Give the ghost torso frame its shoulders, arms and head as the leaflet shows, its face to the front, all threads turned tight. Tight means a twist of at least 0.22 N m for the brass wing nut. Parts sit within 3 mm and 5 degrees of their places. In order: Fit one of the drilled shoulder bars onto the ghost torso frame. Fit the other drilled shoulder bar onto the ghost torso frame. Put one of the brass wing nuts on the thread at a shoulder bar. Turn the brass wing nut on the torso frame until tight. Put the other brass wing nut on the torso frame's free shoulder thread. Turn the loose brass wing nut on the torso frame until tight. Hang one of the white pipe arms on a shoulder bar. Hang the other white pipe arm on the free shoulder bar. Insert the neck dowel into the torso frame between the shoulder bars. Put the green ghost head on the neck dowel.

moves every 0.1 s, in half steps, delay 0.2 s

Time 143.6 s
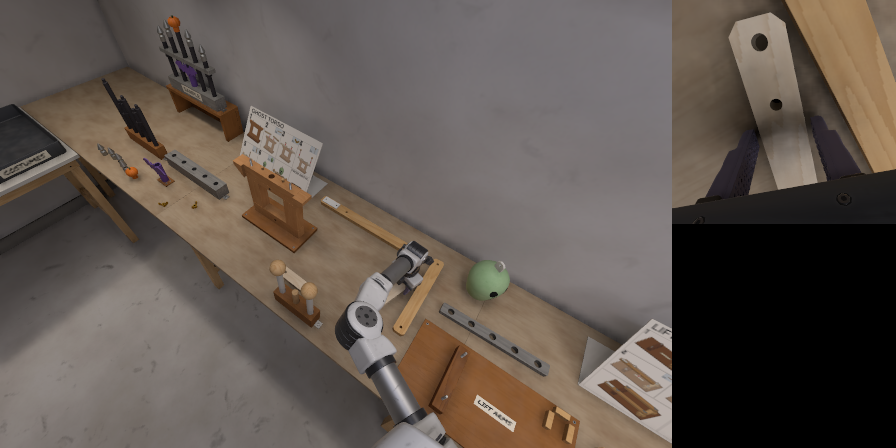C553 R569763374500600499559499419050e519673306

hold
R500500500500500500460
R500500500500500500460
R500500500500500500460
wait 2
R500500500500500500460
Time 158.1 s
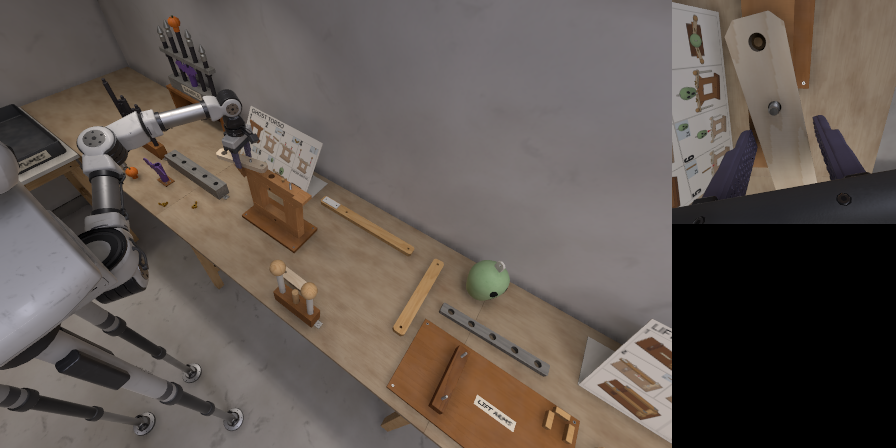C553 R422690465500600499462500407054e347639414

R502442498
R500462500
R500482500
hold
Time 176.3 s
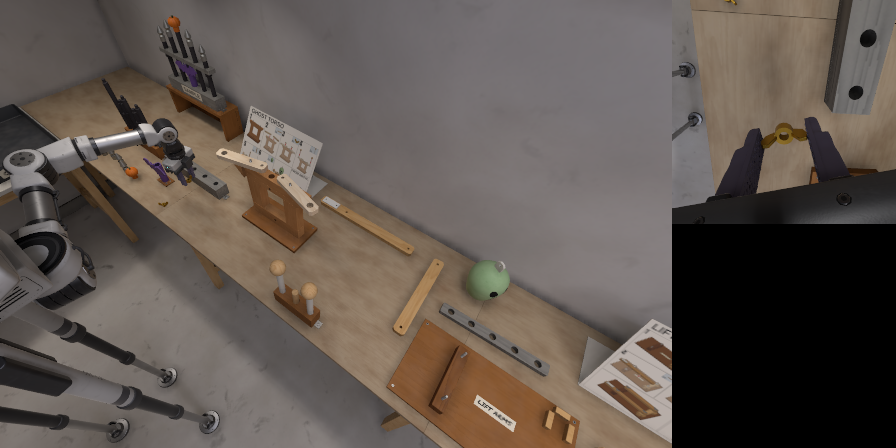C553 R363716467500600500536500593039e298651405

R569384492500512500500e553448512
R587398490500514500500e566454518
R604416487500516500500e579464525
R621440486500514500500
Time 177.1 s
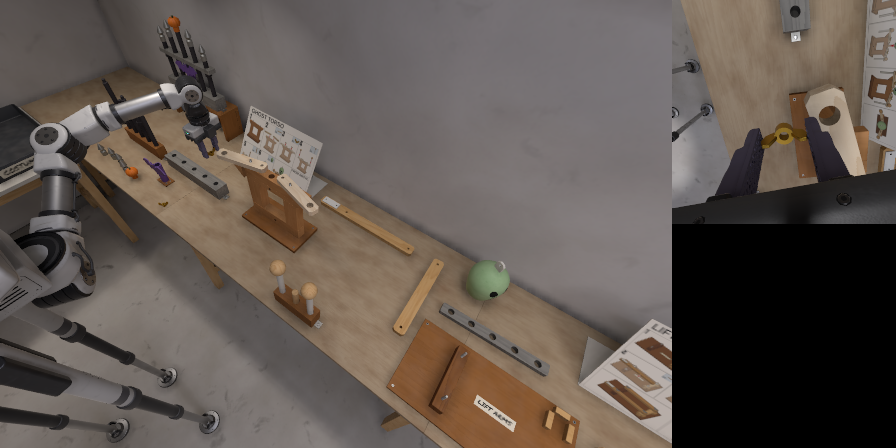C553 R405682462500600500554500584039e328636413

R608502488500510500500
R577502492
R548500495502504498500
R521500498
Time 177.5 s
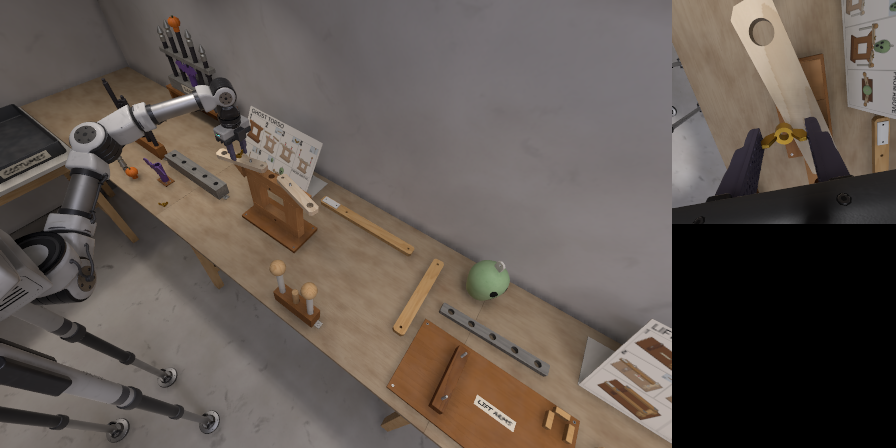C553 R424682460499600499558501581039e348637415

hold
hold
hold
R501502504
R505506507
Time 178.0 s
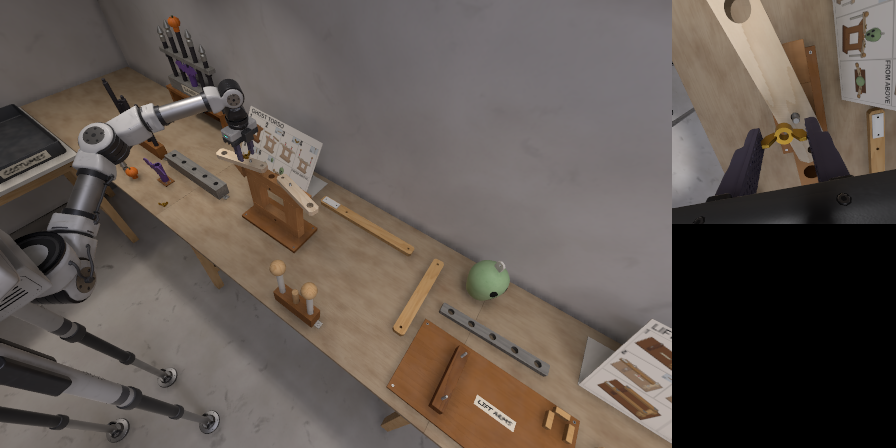C553 R427682460500600500559500581039e350637415

R507508507
R507508507
R507506507
R507506507
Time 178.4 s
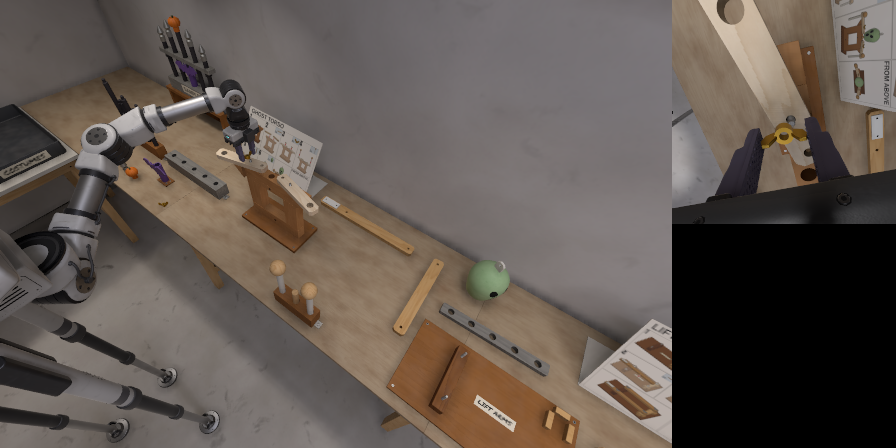C553 R428683461500600500559500581039e351638415

R505508507
R503510505
R500510500498500500500
R500512500
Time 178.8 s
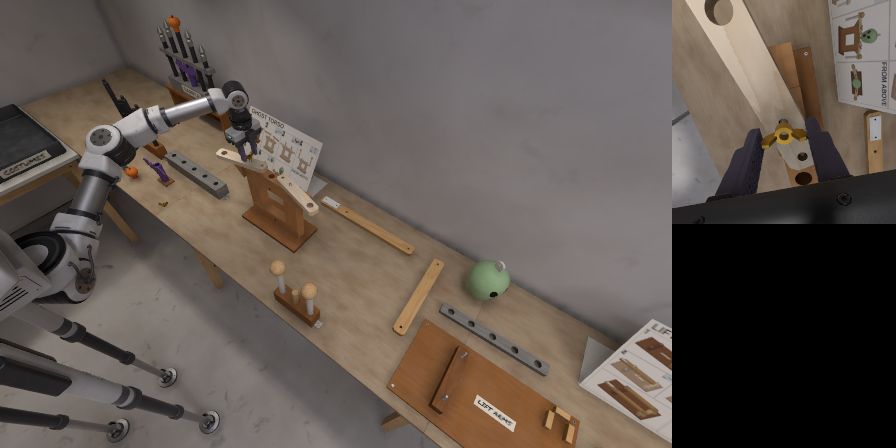C553 R429685462500600500559500581039e353639415

R500512500
R500512500
R500514500
hold
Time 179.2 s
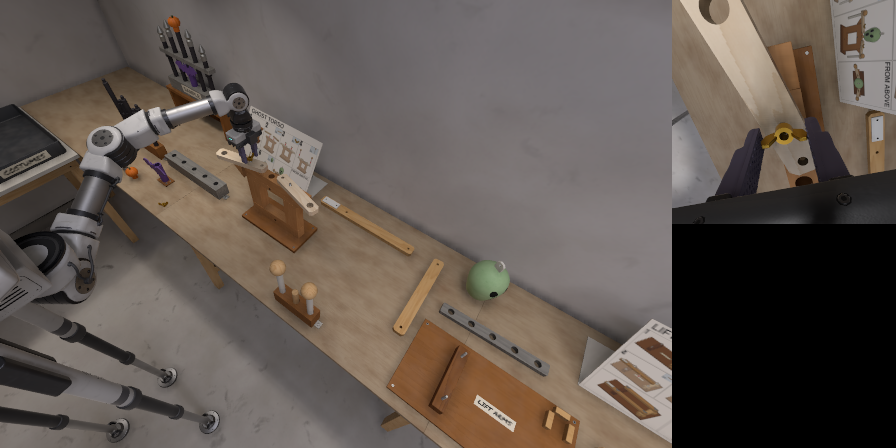C553 R429687462500600499559501581040e353640416

R502500502
hold
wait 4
R502500502500520500500
R502502502502542500500
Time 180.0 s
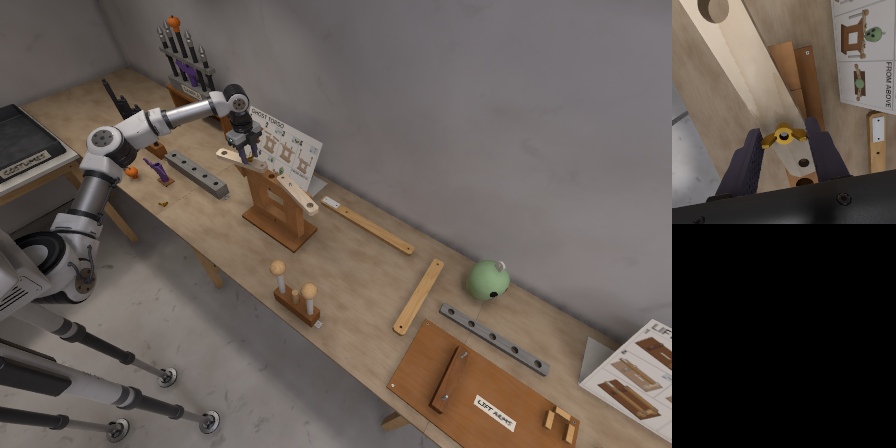C553 R429687462500600499559500581039e353640416

R502502502502574500500
R502502502500600500500
R502502502500614500500
R502502502500616498500
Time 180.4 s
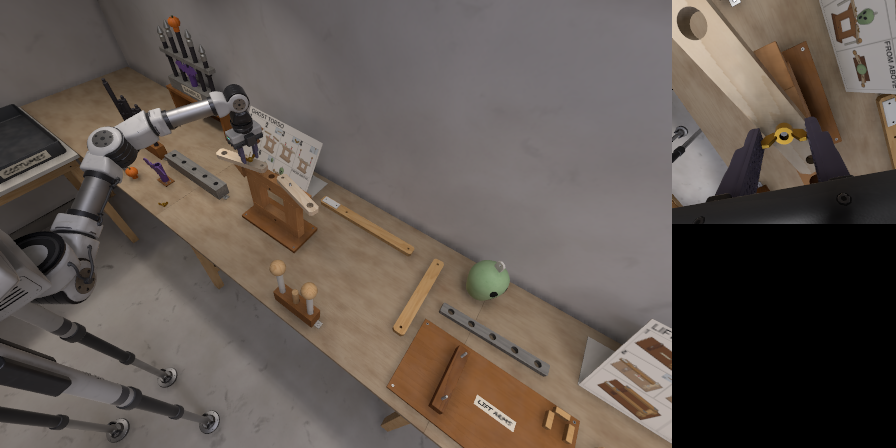C553 R429687462500600500584501554039e353642416

R502502500500616498500
R502502500502610500511
R502502500502572500500
R502502500500532498500
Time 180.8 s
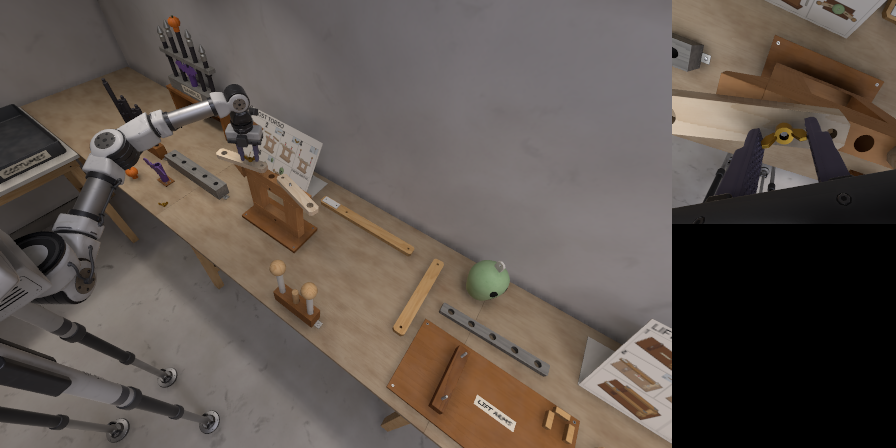C553 R429687462500600500597500477039e353644417

hold
R498498498
R492496486
R482494476
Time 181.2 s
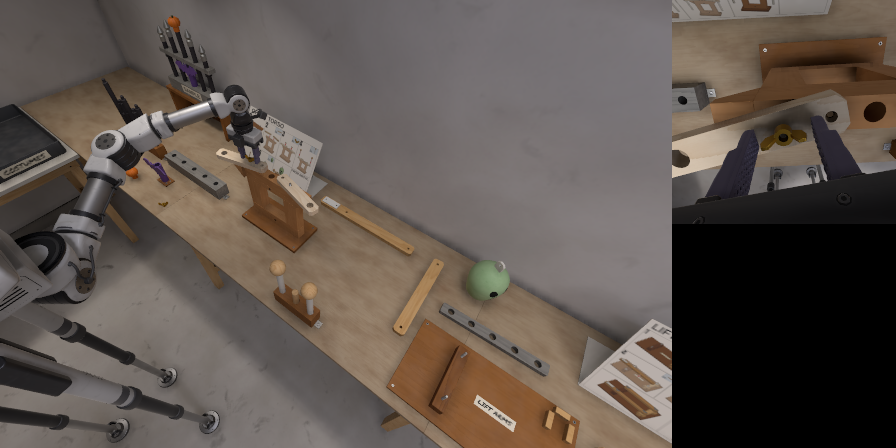C553 R429688462500600500590500455050e352644417

R465496481
R448498494
R449500513
R458500527
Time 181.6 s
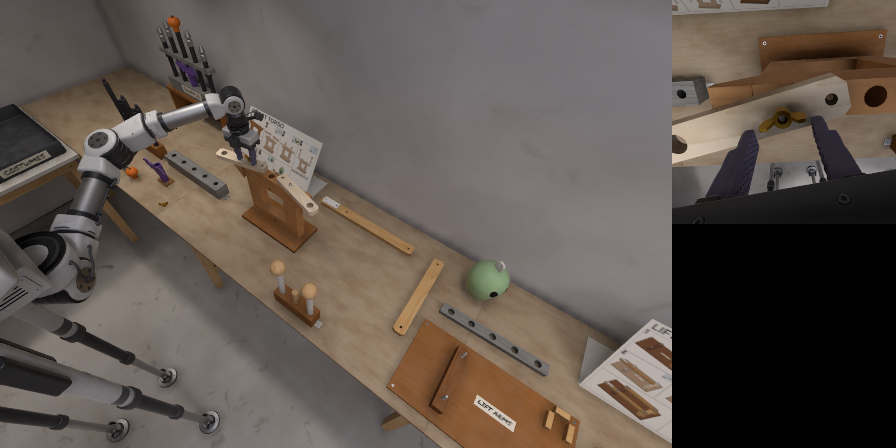C553 R424687459500600500590500456050e344643417

R480502541
R497502548
R518502546
R531502540
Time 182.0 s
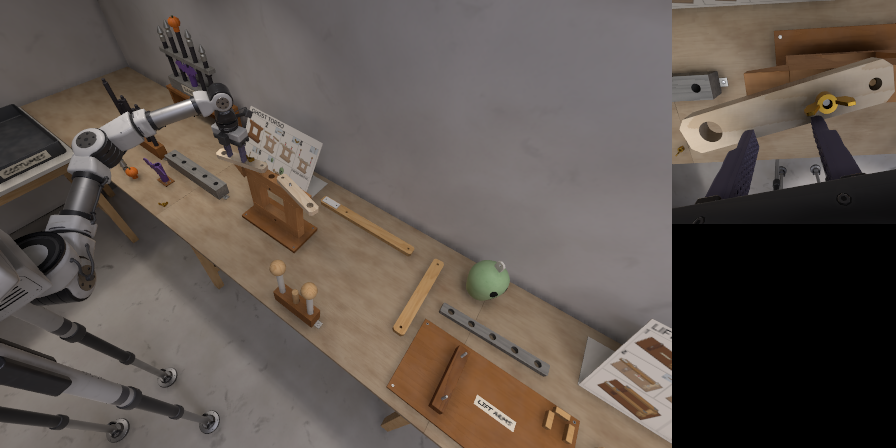C553 R417687465500600500590500455051e343644417

R540502524
R542500502
R535500478
R523500462
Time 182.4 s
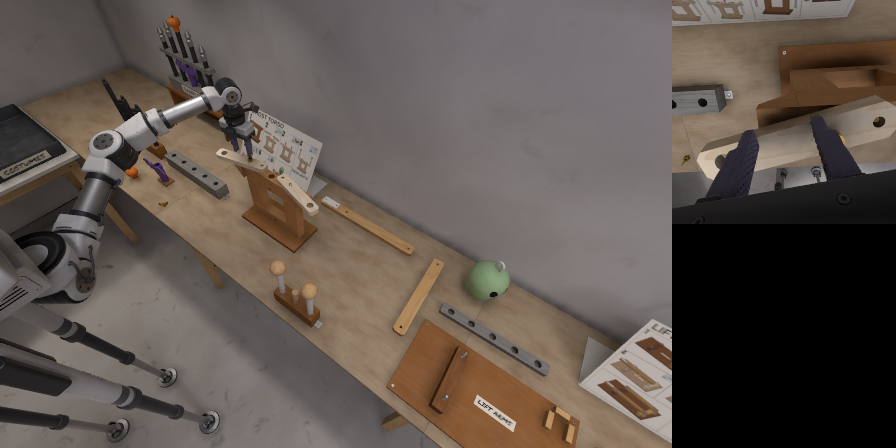C553 R423687471500600500590500455050e354645417

R505500452
R485500450
R469498460
R458498476
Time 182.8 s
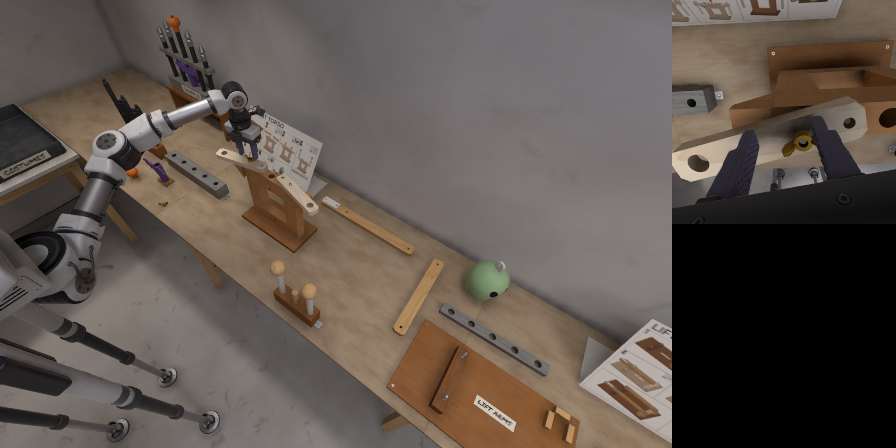C553 R426688463500600501590500456050e349644417

R457500500
R463502522
R481500539
R495500550
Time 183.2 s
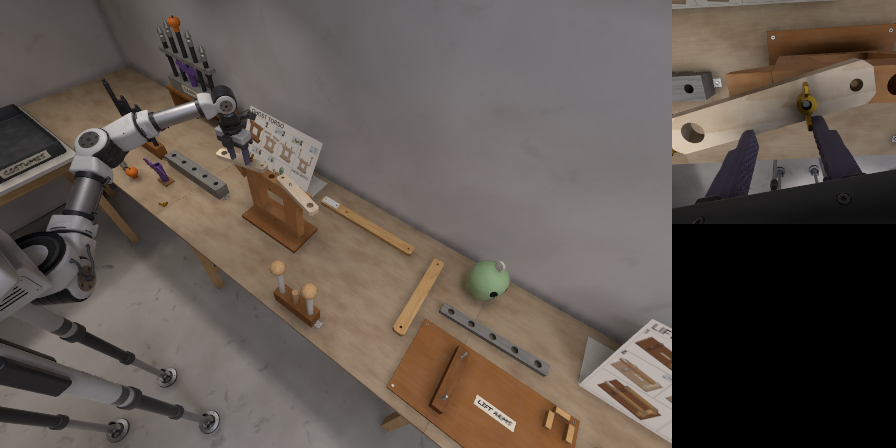C553 R419687461501600500589500455051e341643417

R518502548
R529502542
R526502525
hold
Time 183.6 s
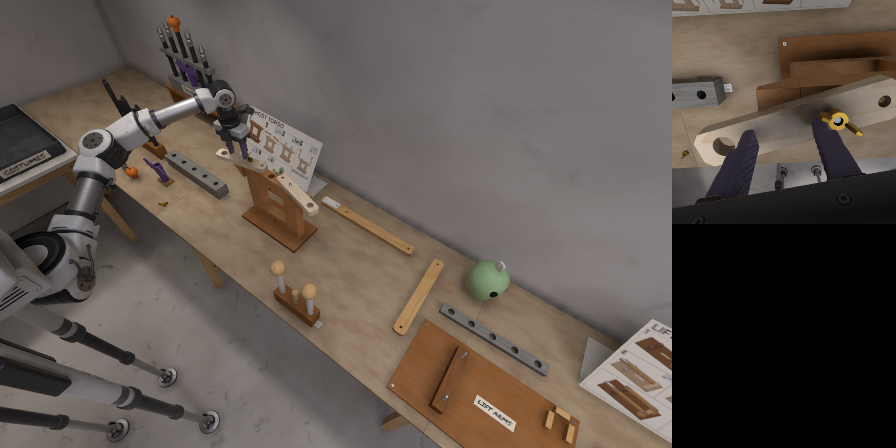C553 R419687469500600500590500455050e349645417

hold
hold
R517500497
R532500492
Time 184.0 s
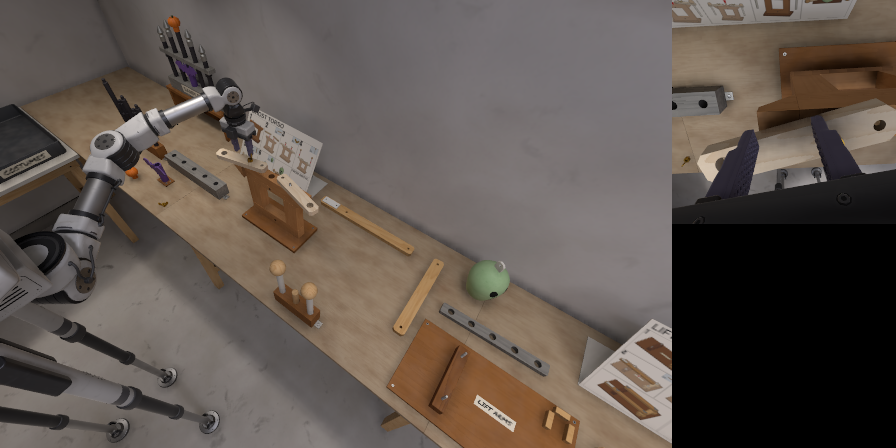C553 R422687471500600500590500456050e351645417

R533500476
R522500459
R501500449
R483498450
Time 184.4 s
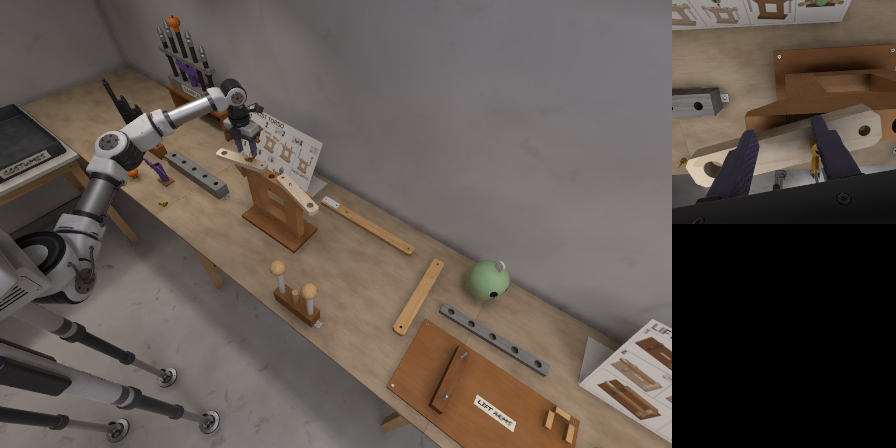C553 R427688467500600500590500456050e353645417

R467498461
R457500478
R459502503
R465500522
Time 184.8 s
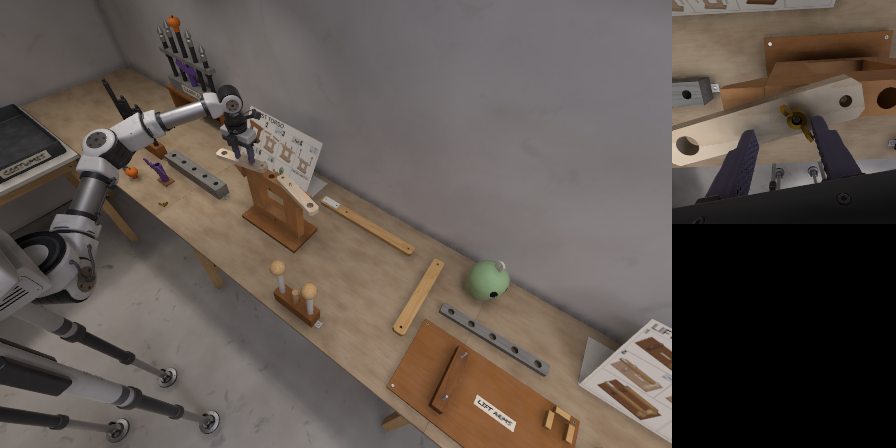C553 R421687459500600501590500456051e343643417

R480500541
R497500550
R519502548
R533502539
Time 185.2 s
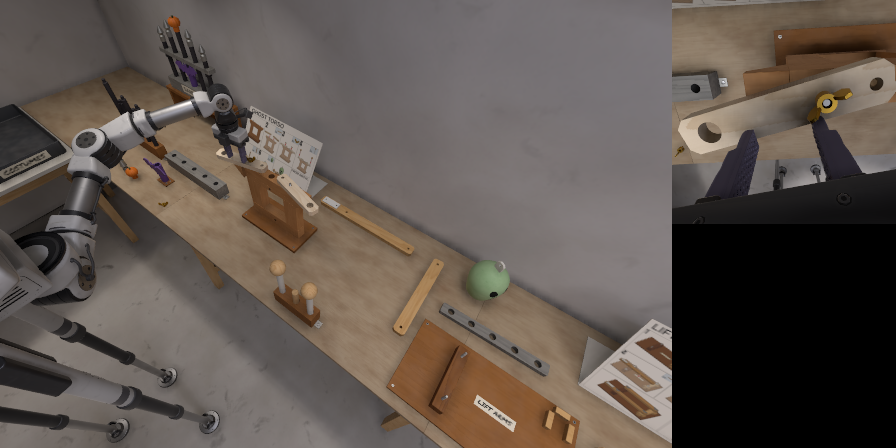C553 R417687466500600500589500455051e343644417

R543502518
R543500498
R533500476
R520500459
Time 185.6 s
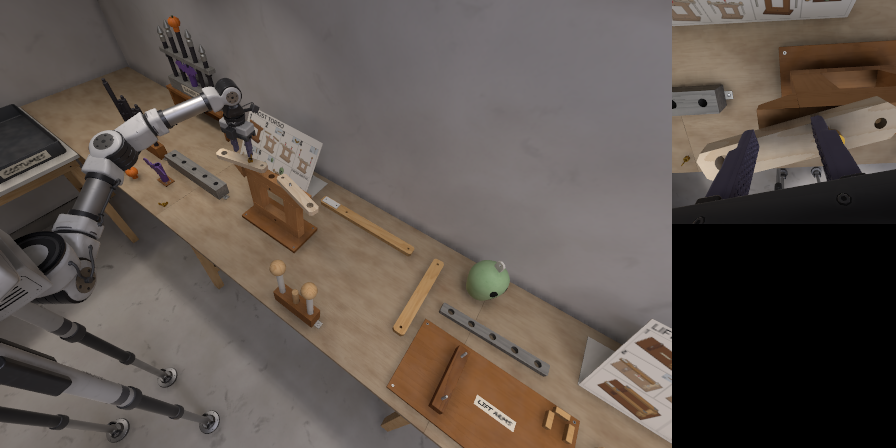C553 R424688471500600500590500455050e354645417

R501500449
R483500450
R467500461
R457498480
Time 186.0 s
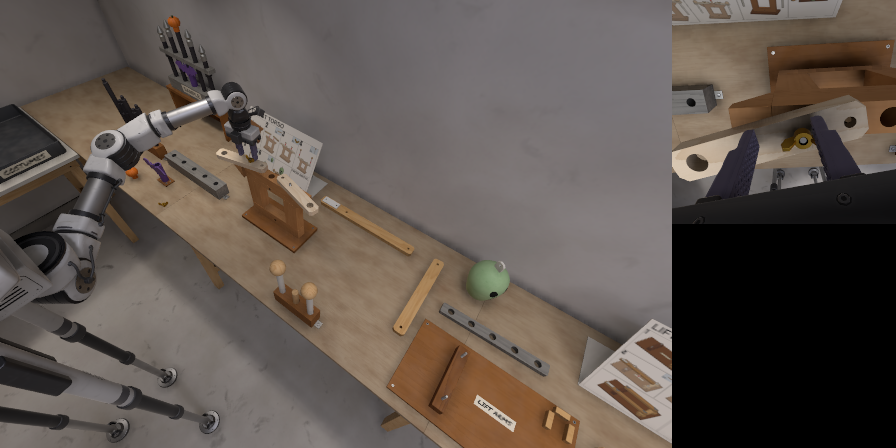C553 R426688463500600500590500456050e349644417

R458500504
R465500524
R482500541
R499500551500498500500
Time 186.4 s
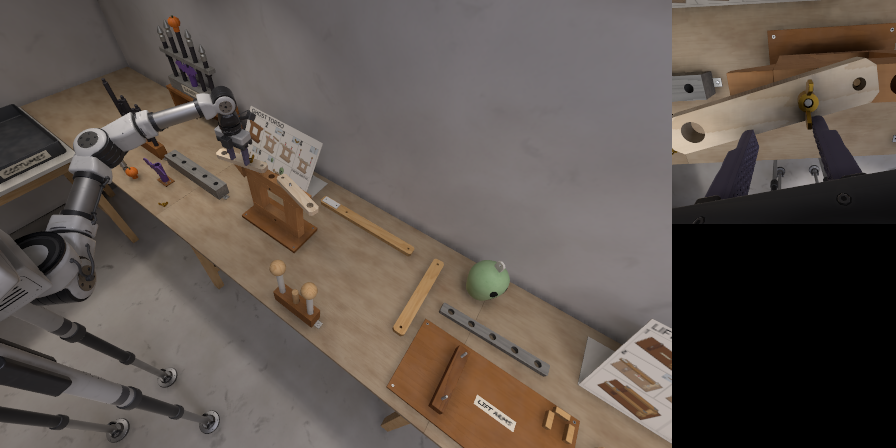C553 R419688460500600500590500455051e341643417

R522502547
R533502539
R541502518
R542502496
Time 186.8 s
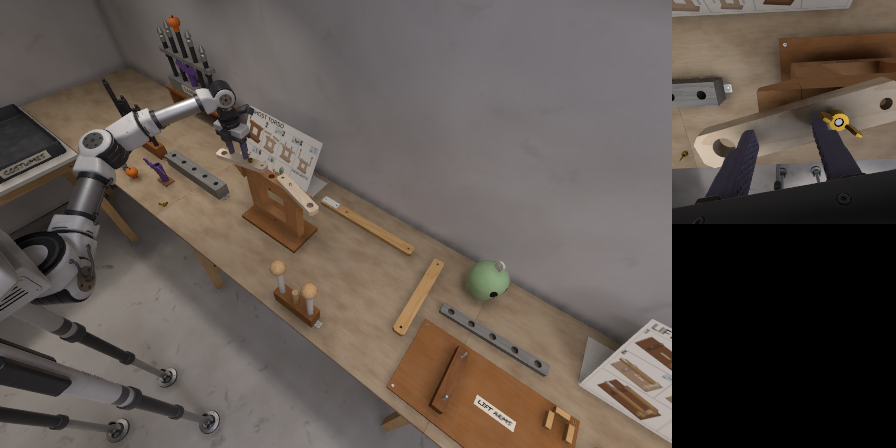C553 R420688470500600500590500456050e349645417

R531500473
R521500461
R516500458
R515500462
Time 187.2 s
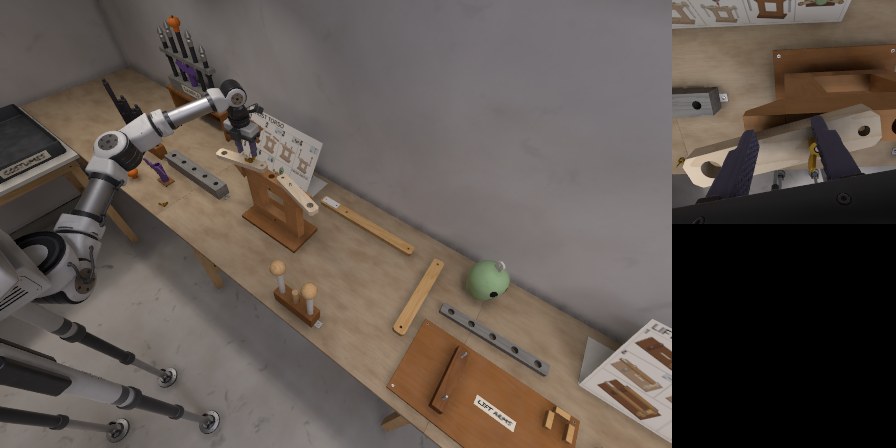C553 R427688467500600500590500456050e353645417

R511500476
hold
hold
hold
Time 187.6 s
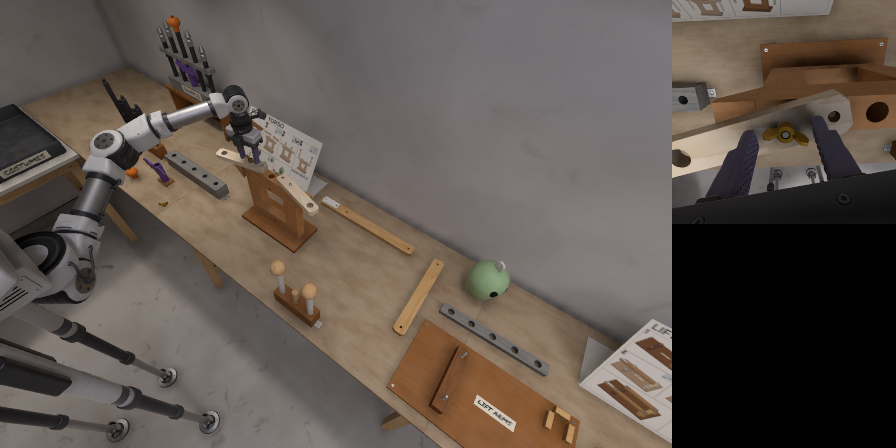C553 R429688462500600501590500456050e352644417

R500500500500512500500
R500500500500522500500
R500502500500530500500
R498502500500532500500
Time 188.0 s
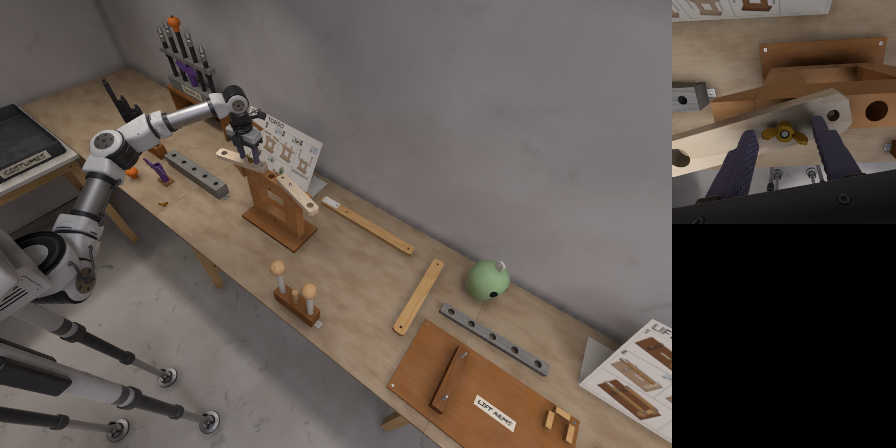C553 R429688462500600500586500450050e352644417

R498502500500530502500
R500502500500526502460
R500502500500516500460
R500502500500506500460
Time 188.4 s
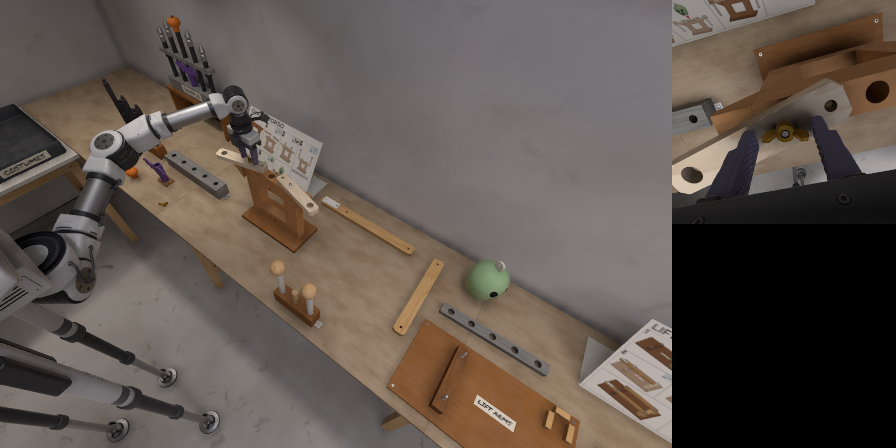C553 R429688462500600500574500433050e352645417

R498500500500500500460
R498500502500498500490
R498500502500498500490
R498500502500506500490
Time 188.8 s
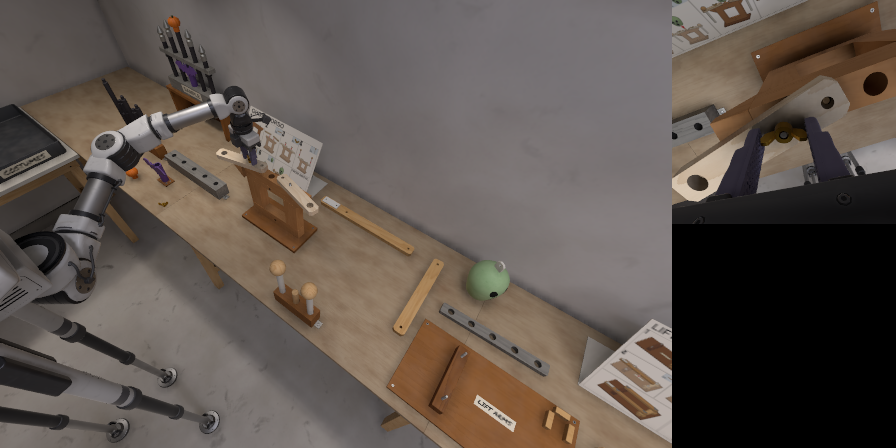C553 R429689462500600500572500431039e352645417

R498500502500536500500
R498500502500570500500
R498500502500590500500
R498500502500594500500
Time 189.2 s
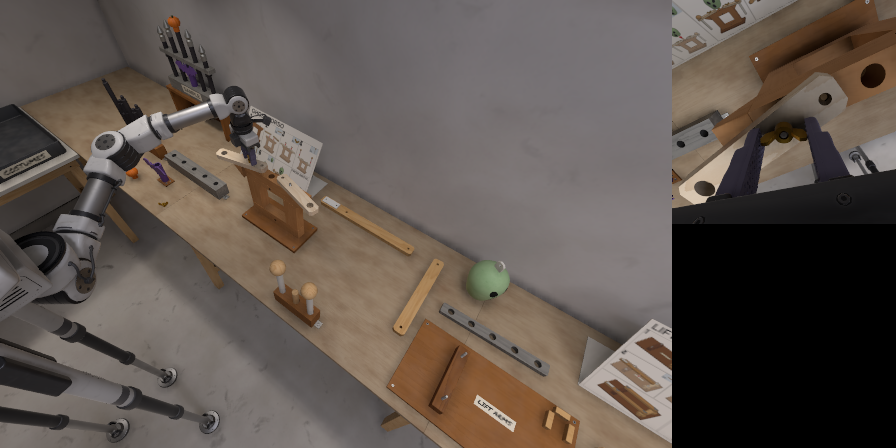C553 R429689462500600500554500416039e352646417

R498500502500594500500
R498500502500594500500
R498500502500594500500
R498500500500592500500
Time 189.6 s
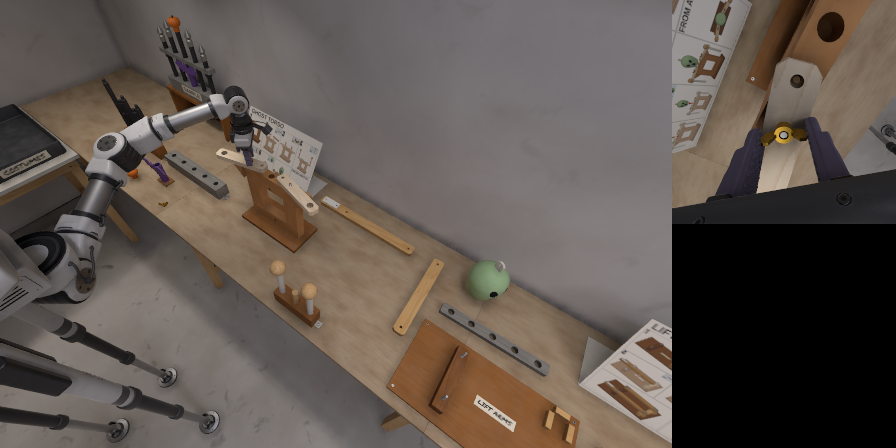C553 R429689462500600500483500401039e352647418

R498498500500576500500
R498498500500554500500
R498498500502530500500
R498498500502514500500
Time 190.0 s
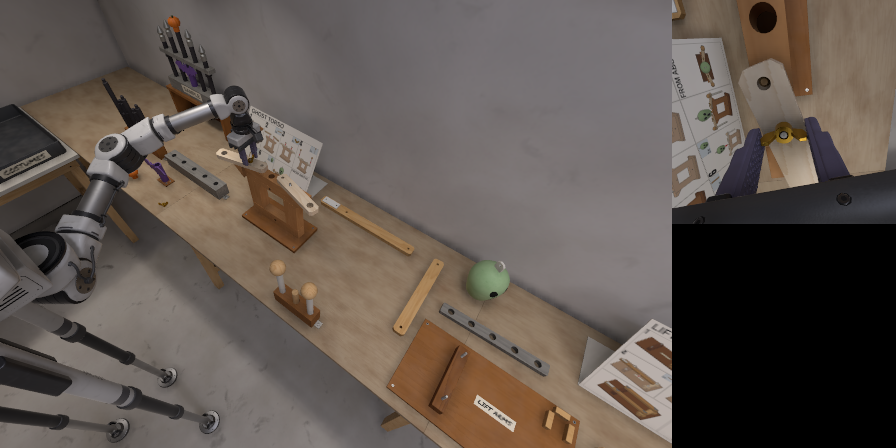C553 R429689462500600499443499418039e352648418

hold
hold
R500500500500500500500
hold
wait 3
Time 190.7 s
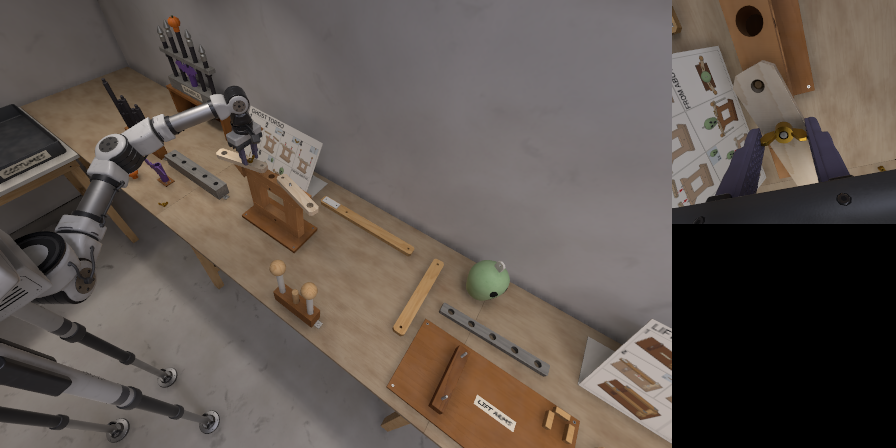C553 R429689462500600500439500421039e353648418

hold
hold
hold
R500500500500500500513
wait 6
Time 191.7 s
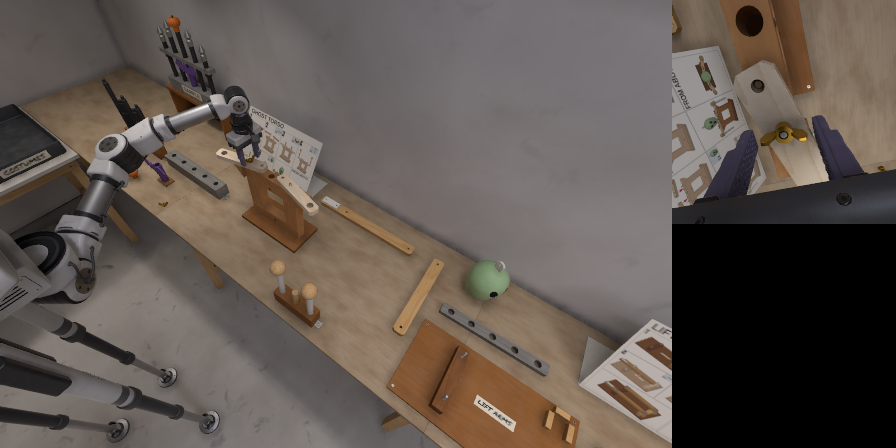C553 R429689462500600500439500421052e353648418

hold
R498480500500502500500
R493458505500504500500
R469446525500508500500
R438450548500512500500
R412462569500516500500
R398476577500520500500
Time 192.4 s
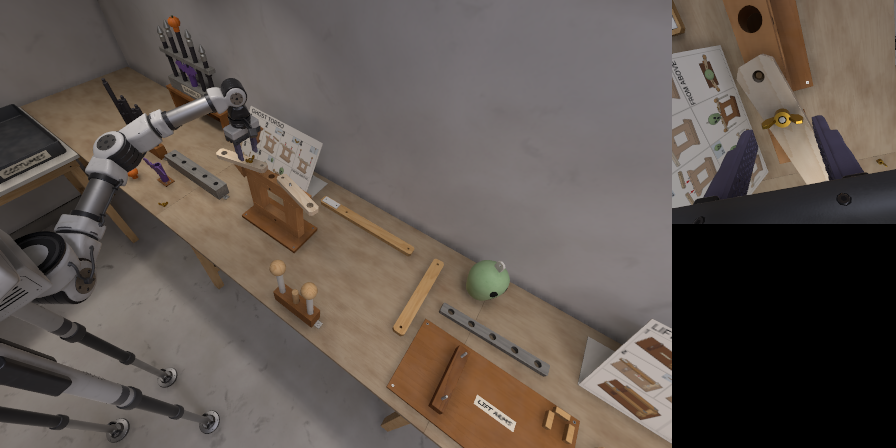C553 R425681465500600500436500423052e352644417

R388502569500522500500
R383524551500522500500
R383552525502520500500
R389572504502520500500
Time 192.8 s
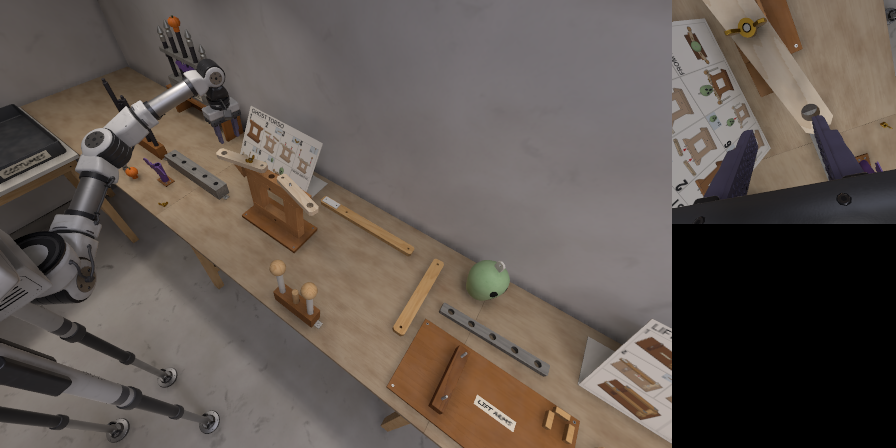C553 R404678479500600500426500433052e341644417

R394584490500520500500
R399588485500520500500
R400590481500518500500
R400590481500518500500
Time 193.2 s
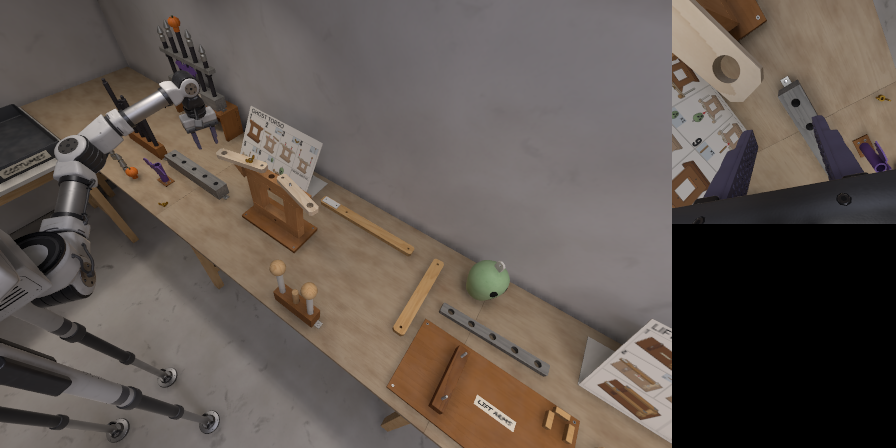C553 R379695480500600500416500446052e318653415

R400588481500518500500
R399590483500518502500
R399590483500518502500
R399590483500520500500
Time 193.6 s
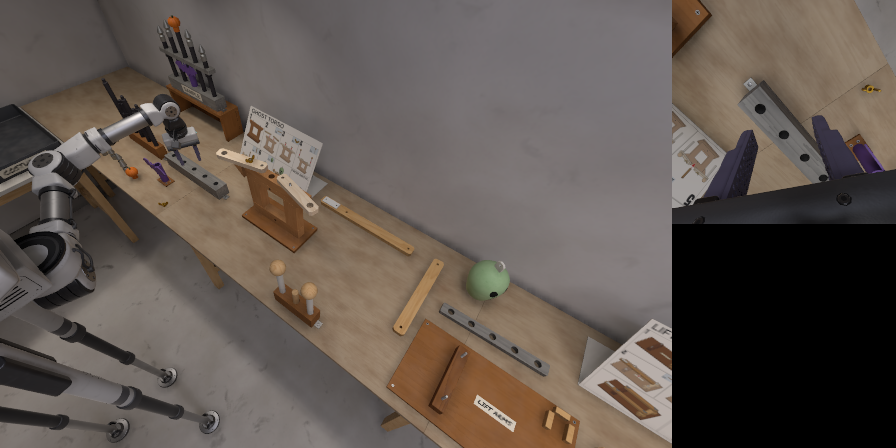C553 R361711476500600501410501456052e299663408

R400588481500520500500
R400588481498518500500
R399588483500518500500
R403590484500518500500
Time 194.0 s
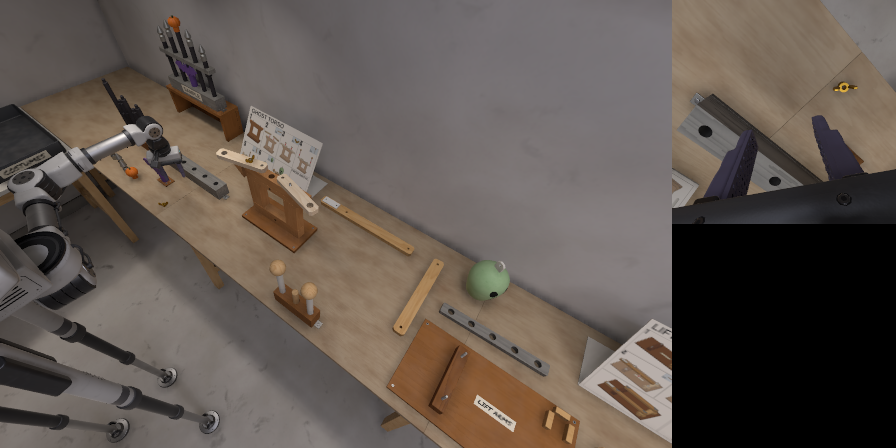C553 R338732472500600500405500470052e285672398

R421588487500514502500
R442582495500510502500
R467564500500506500500e496536489
R485544503e501526496
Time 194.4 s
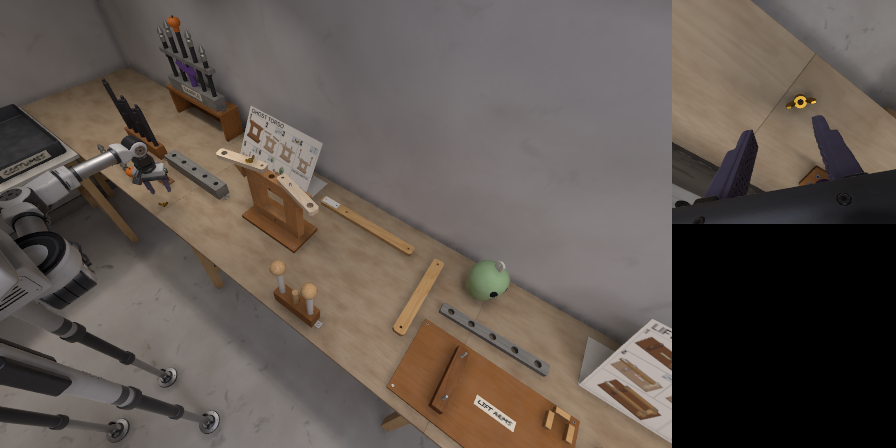C553 R321749469500600500402500480052e279680391

R497522504e504516501
hold
hold
hold
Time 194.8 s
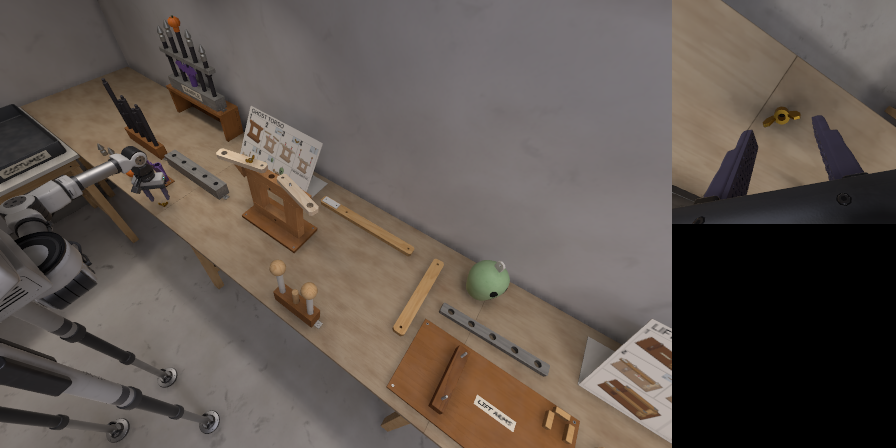C553 R319756470500600500402500482052e279684390

R505516497500496500500
R505532493500492500500
R505540495
R500534498
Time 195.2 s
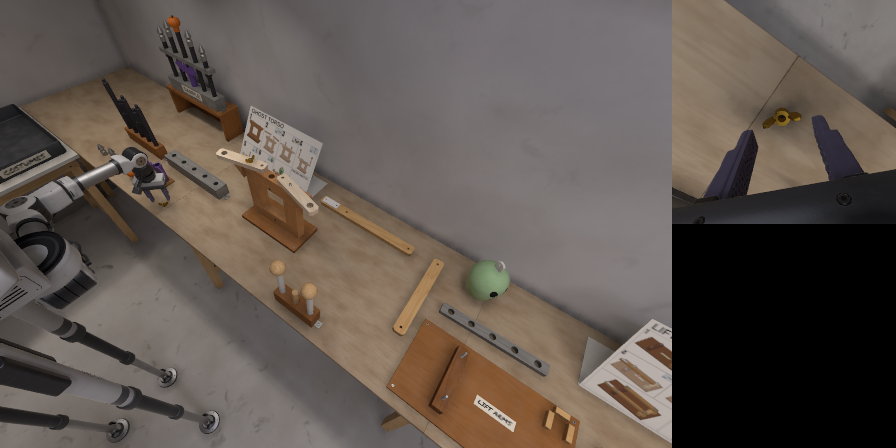C553 R320760469500600500402500478052e279686390

R500522500
hold
hold
R500498500500500500460
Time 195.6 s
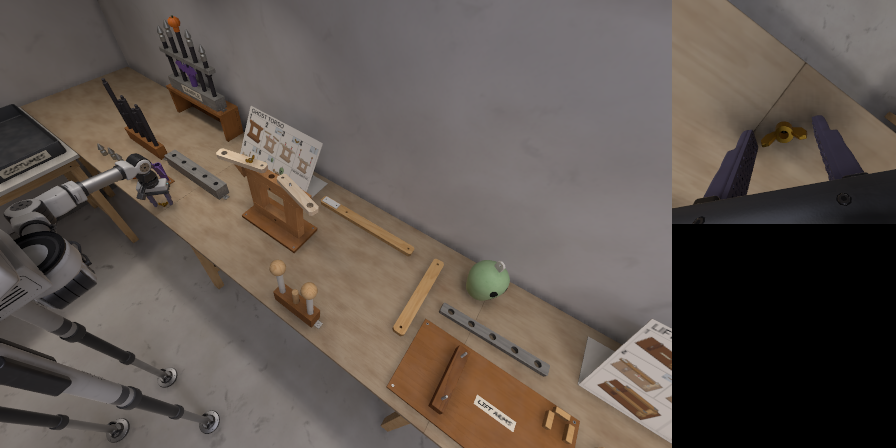C553 R320763469500600500402500478052e280688390

R500498500500500500460
R500500500500500500460
hold
R500500500500500500460
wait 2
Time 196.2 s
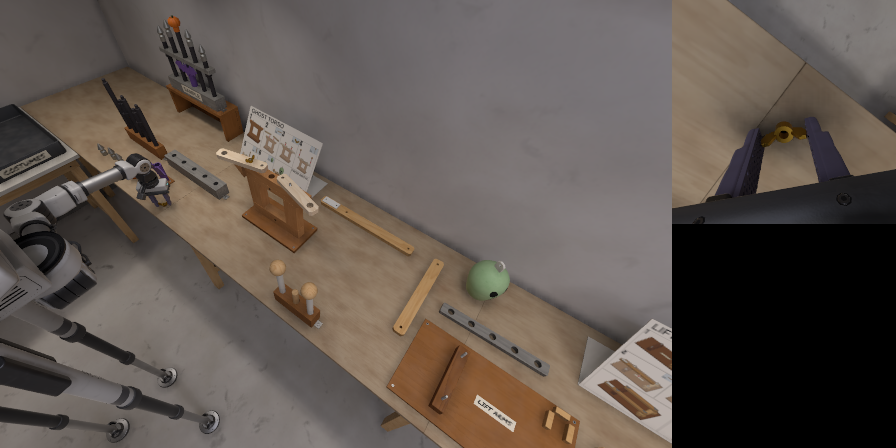C553 R320763469500600500402500478039e280688390

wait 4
R500482500
R502458498500498500500
R517430495500490500500
R536412490500482500500
R568410484500468500500
R592418478500454500500
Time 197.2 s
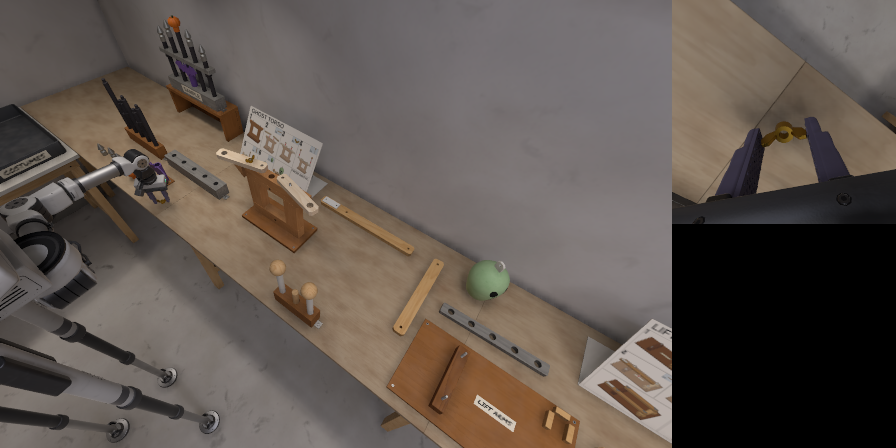C553 R322753468500600500404500474039e278682391

R606424475500446500500e527474531
R608426475500444500500e537476540
R609426473498444500500
R609426473498446500500
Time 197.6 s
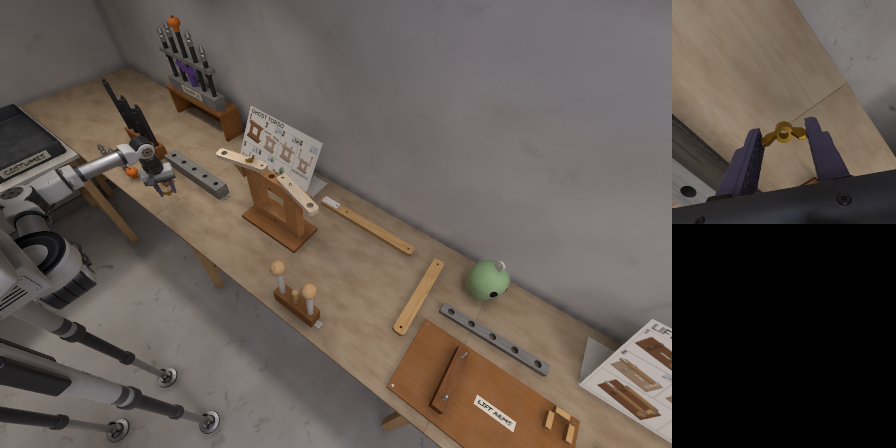C553 R341736464500600501417500444039e283675396

R609428473500446500500
R608428475500444498500
R609426473500444498500
R607426473500444498500
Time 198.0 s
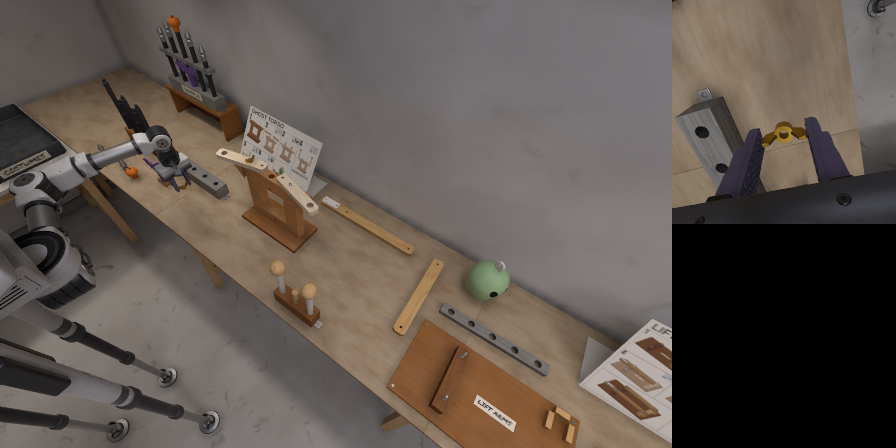C553 R363721459499600500444500417039e294668405

R608426475500444500500
R608426475500444500500
R609426473500446500500
R607428473500446498500
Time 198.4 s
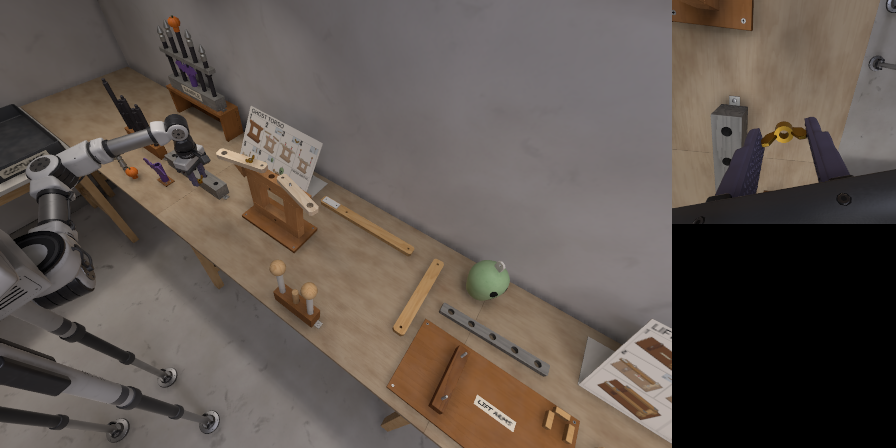C553 R388704453499600500485500401039e309658413

R609430473500444498500
R611434474500442498500
R617442473500442500500
R619450471500442500500
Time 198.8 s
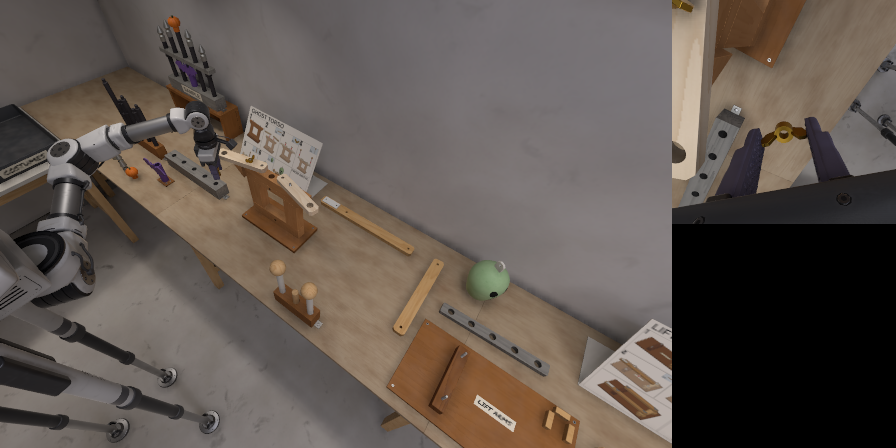C553 R407691448499600500519500402039e328648417

R624462468500442500500
R626474469500442498500
R628486469500442498500e621492486
R627496471500442498500
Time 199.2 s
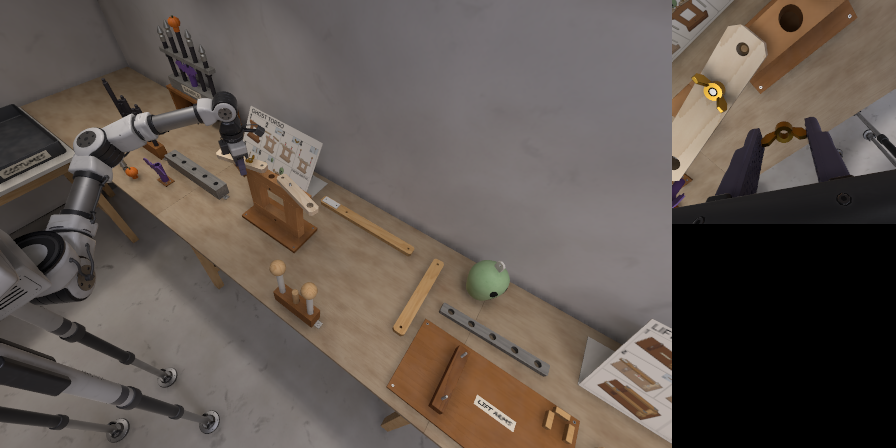C553 R435681441499600500561500421039e351641416

R617506473500448500500
R598510478500456500500
R568512484502470500500
R542508492502482498500
